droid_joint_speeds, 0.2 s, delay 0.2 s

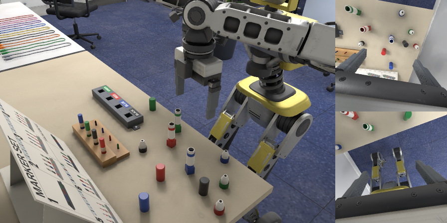R joints 111 32 -77 127 -62 98 -81, 265 -81 232, 0 0 -100, 0 -100 0, 110. L joints 116 36 -97 90 -69 98 -125, 457 158 244, 0 0 -100, 0 100 0, 110. Torso joints 343. Base. Camera 813 591 601, -45 -69 -57, -84 54 1

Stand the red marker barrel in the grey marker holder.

[0.01, 0.00, 0.01, 0.02, 0.01, 0.00, 0.01, 0.00, 0.01, 0.01, 0.00, 0.02, 0.00, 0.00, 0.02, 0.00, 0.000, 0.254, -0.002, -0.08]
